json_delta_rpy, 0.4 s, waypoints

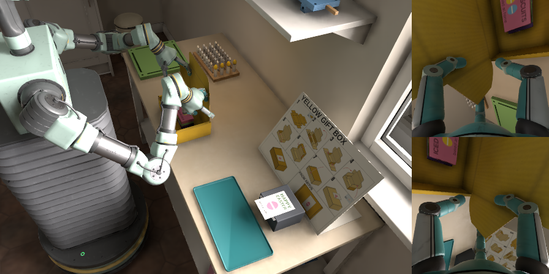R 565 -120 167, 55 23 -80, 83 -27 49, 65, tips 0 -40 147, 33 18 146, -37 23 147. L 565 119 167, 55 -24 -80, -83 -24 -51, 65, tips 0 40 147, 34 -18 146, -38 -23 147. Base. Camera 200 -979 1036, 27 61 -74, 92 -38 2

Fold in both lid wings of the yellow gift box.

{"right": {"position": {"x": -14.4, "y": 22.9, "z": 4.9}, "rotation": {"roll": 10.1, "pitch": 6.4, "yaw": -4.2}, "grip": 0.45, "thumb": {"thumb_x": 0.0, "thumb_y": 0.1, "thumb_z": 0.2}, "index": {"index_x": 2.3, "index_y": 2.9, "index_z": 1.0}, "middle": {"middle_x": 4.6, "middle_y": -5.0, "middle_z": -0.3}}, "left": {"position": {"x": -13.8, "y": -24.0, "z": 5.9}, "rotation": {"roll": -10.9, "pitch": 7.7, "yaw": 7.8}, "grip": 0.44, "thumb": {"thumb_x": 0.0, "thumb_y": 0.7, "thumb_z": 0.1}, "index": {"index_x": 1.0, "index_y": -2.4, "index_z": 0.4}, "middle": {"middle_x": 5.3, "middle_y": 4.7, "middle_z": -1.0}}, "base": {"forward": -0.1, "left": 0.0, "turn_left": 0.0}}
